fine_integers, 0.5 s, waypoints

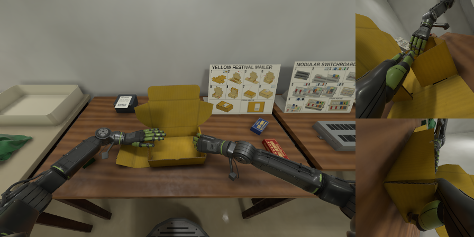R 476 -111 34, 72 12 -68, -4 99 14, 6, tips 15 34 124, 21 54 123, 3 55 126, -12 59 121, -29 60 110. L 463 136 11, -2 -58 -81, -17 80 -57, 30, tips 55 -104 74, 27 -143 97, 4 -154 102, -18 -145 97, -40 -125 83. Base. Head 0 45. Camera 103 0 584, 71 0 -71, 0 -100 0
47622,-11132,3370,233,23250,1774,565,1470,3413,12414,2065,5449,12327,344,5507,12608,-1232,5940,12079,-2899,5950,10975,46258,13633,1071,2408,-29181,9305,3001,5516,-10352,7443,2664,-14347,9682,437,-15359,10216,-1769,-14515,9725,-3974,-12495,8288,0,0,0,-7,7848

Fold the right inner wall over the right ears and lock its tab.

47161,-11095,1595,295,23275,1790,11,1661,4896,12016,2062,5367,12295,405,4874,12310,-1230,5851,12075,-2794,5564,10871,46056,13592,-1045,2512,-29196,9376,2895,5476,-10363,7450,2702,-14316,9723,419,-15313,10263,-1761,-14540,9705,-4047,-12364,8453,-3,-9,-3,-51,7833
